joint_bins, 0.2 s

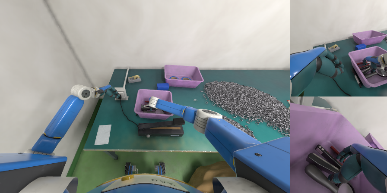R joints 48 21 -69 63 19 -52 72, 643 -50 33, 0 0 -100, 100 -3 0, 56, tips 15 11 124, 22 82 125, 4 81 125. L joints 14 40 -9 108 56 -63 35, 571 195 252, 0 -57 -82, -100 0 0, 0, tips 15 -44 123, 22 -53 125, 4 -49 125. Torso joints 717. Base. Head 0 49. Camera 132 1 755, 66 0 -75, 0 -100 0

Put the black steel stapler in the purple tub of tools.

128 128 128 128 128 128 128 146 128 131 128 127 127 128 128 127 128 128 128 128 128 128 128 128 0 128 128 128 128 128 128 128 128 128 128 128 128 128 128 128
